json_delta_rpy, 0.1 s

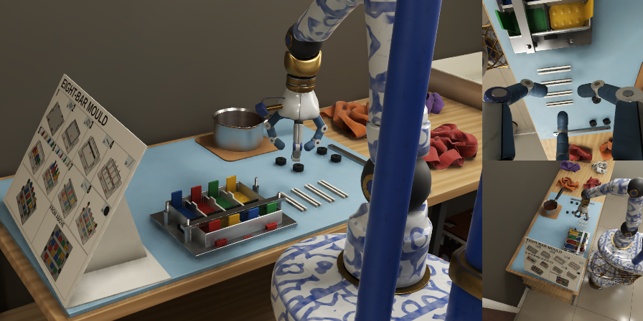R 413 -83 122, 4 -3 -100, 80 -60 5, 50, tips 0 -33 134, 28 17 134, -28 16 133. Base. Camera -595 789 701, 74 -53 -41, -57 -82 4

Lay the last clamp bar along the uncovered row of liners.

{"arm": {"position": {"x": 5.5, "y": -24.6, "z": 0.6}, "rotation": {"roll": 0.5, "pitch": 0.1, "yaw": -4.9}}}
